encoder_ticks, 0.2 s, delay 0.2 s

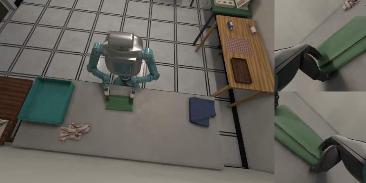R joints 14 27 -41 133 -5 -86 48, 409 -126 836, 12 5 -99, 99 3 12, 69, tips 15 5 124, 21 89 125, 4 89 125. L joints 16 27 -43 133 -7 -89 53, 407 126 836, 11 -6 -99, -99 -4 -11, 67, tips 15 -6 125, 21 -88 126, 4 -88 126. Torso joints 289. Base. Camera 890 155 2195, -39 2 -92, -9 99 6
2211,2353,1585,3557,1989,1074,2590,69,15,5,124,21,89,125,4,89,125,2230,2355,1558,3556,1972,1039,2649,67,15,-6,125,21,-88,126,4,-88,126,289,0,0,2048

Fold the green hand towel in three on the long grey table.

2214,2350,1584,3557,1995,1061,2586,75,15,2,124,21,92,125,4,92,125,2232,2350,1558,3554,1977,1030,2645,75,15,-1,124,21,-91,126,4,-92,126,289,0,0,2048
